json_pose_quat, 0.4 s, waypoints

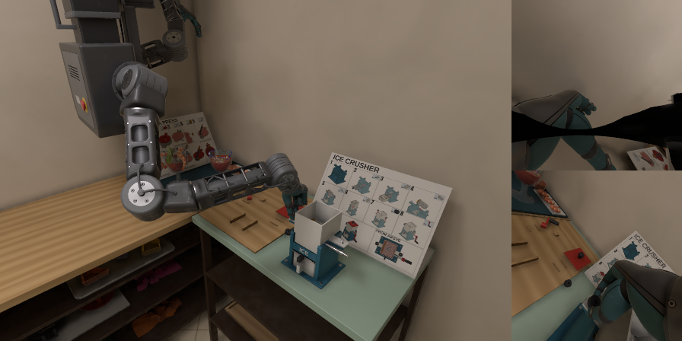R 352 -561 1019, 5 -11 -99, 92 39 1, 10, tips 15 30 125, 16 65 125, 7 44 70, -10 41 62. L 532 393 1544, 0 0 -100, -100 0 0, 96, tips 15 12 123, 21 -106 124, 4 -106 125, -13 -107 122. Base. Camera -262 -1113 1551, 57 70 -42, 77 -63 0
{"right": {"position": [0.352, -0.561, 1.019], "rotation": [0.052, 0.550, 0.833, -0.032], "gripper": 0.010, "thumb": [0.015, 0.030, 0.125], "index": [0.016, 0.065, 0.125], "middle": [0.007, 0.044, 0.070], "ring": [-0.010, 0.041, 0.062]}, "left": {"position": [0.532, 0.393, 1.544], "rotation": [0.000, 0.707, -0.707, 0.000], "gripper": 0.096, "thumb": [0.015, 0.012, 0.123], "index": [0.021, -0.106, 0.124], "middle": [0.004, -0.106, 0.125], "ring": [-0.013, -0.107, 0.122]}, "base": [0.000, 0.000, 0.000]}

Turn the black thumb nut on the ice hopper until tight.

{"right": {"position": [0.351, -0.560, 1.020], "gripper": 0.017, "thumb": [0.011, 0.025, 0.125], "index": [0.020, 0.069, 0.125], "middle": [0.007, 0.044, 0.069], "ring": [-0.010, 0.041, 0.061]}, "left": {"position": [0.532, 0.393, 1.545]}, "base": [-0.001, 0.000, 0.000]}
